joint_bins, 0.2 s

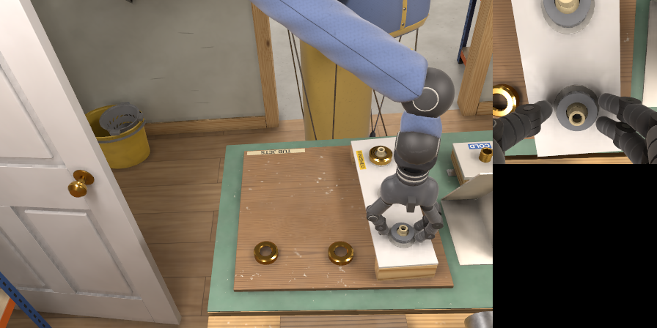R joints -57 140 40 91 -63 24 77, 832 -421 980, -1 0 -100, 53 85 0, 54, tips 0 -39 177, 15 38 178, -15 38 178. Torso joints 676. Base. Camera 1328 -889 1880, -68 19 -71, 39 91 -13

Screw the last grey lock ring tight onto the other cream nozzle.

134 134 115 129 139 134 57 91 128 128 128 128 128 128 128 128 128 128 128 128 128
